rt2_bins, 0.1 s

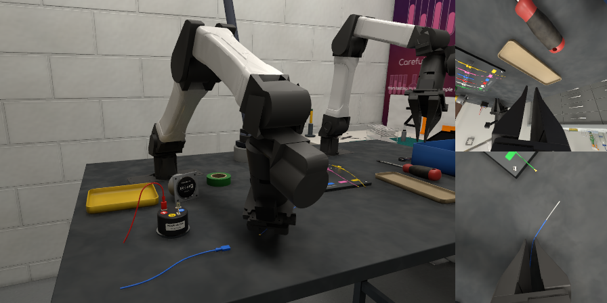R 424 -192 14, -28 32 -91, 72 70 2, 14. L 398 269 115, 21 -47 -86, 92 38 1, 13. Camera 859 -524 252, -87 45 -22, 46 89 0

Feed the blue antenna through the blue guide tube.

0 128 128 131 124 124 125 208 128 128 128 128 128 128 211
